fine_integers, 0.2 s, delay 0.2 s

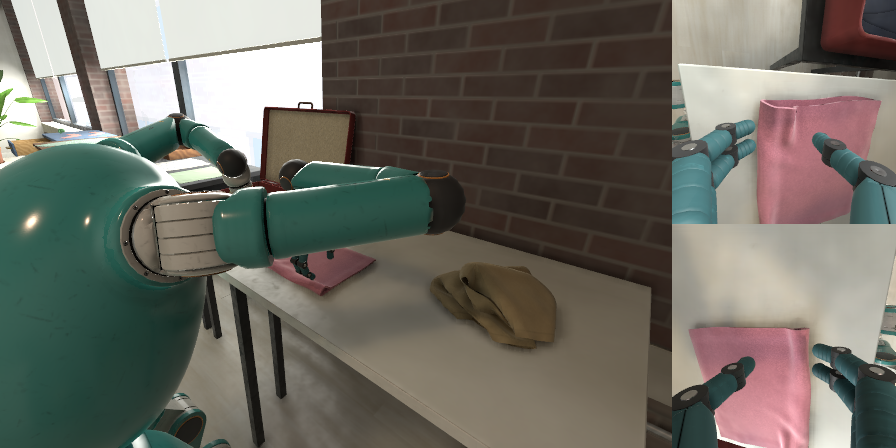R 405 -132 160, 25 0 -97, -97 1 -25, 60, tips 0 -40 146, 12 38 147, -12 38 147. L 408 114 154, 26 1 -97, 97 -1 26, 60, tips 0 39 146, 12 -38 146, -12 -38 147. Base. Camera -89 -630 552, 69 62 -38, 67 -75 0
40494,-13201,15976,-20765,20911,-2643,6050,0,-3955,14557,1152,3802,14702,-1152,3808,14669,40783,11422,15437,20942,20784,2780,6010,0,3901,14569,1152,-3825,14627,-1152,-3813,14665,0,0,0

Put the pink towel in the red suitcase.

40665,-12813,17061,-19130,22943,-2005,6045,0,-3958,14552,1152,3868,14697,-1152,3787,14671,44267,11138,16623,23063,19132,2277,6007,0,3953,14563,1152,-3921,14626,-1151,-3804,14672,-13,17,-1
